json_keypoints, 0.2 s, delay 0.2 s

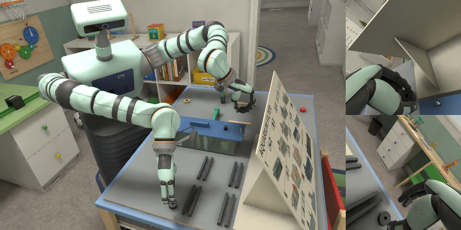R 732 -71 832, 0 0 -100, 77 -64 0, 37, tips 12 15 105, 20 64 105, 5 64 106. L 652 276 922, -1 0 -100, -44 -90 0, 19, tips 13 -23 104, 20 -54 106, 5 -53 105. Base. Camera 1160 -259 1364, -75 40 -52, 52 84 -11
{"right": {"points": [733.1, -70.8, 952.0, 710.6, -52.4, 832.2, 754.3, -88.9, 831.9], "thumb": [12.3, 14.5, 104.7], "index": [19.7, 63.7, 105.3], "middle": [5.2, 64.5, 105.7]}, "left": {"points": [652.8, 276.6, 1042.4, 643.4, 259.1, 922.5, 660.5, 293.6, 922.3], "thumb": [12.8, -22.5, 104.2], "index": [20.1, -54.1, 105.6], "middle": [4.6, -53.2, 105.0]}, "base": [0.0, 0.0, 0.000]}

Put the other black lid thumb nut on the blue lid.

{"right": {"points": [732.7, -70.7, 951.9, 710.8, -52.4, 831.9, 754.5, -88.8, 831.9], "thumb": [12.4, 14.4, 104.7]}, "left": {"points": [663.7, 257.1, 1040.9, 658.7, 246.4, 920.9, 668.8, 267.6, 920.9], "thumb": [14.0, -37.7, 100.0], "index": [19.1, -45.4, 103.3], "middle": [4.6, -47.0, 102.8]}, "base": [0.1, -0.1, 0.000]}
